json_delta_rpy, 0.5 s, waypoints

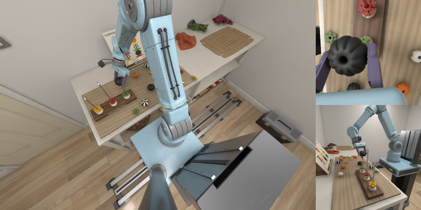R 497 96 206, -14 53 -84, 97 26 0, 56. Camera -8 147 703, 37 -27 -89, -58 -81 0

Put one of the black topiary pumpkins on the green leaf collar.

{"arm": {"position": {"x": -0.1, "y": -0.1, "z": -48.6}, "grip": 0.65}}
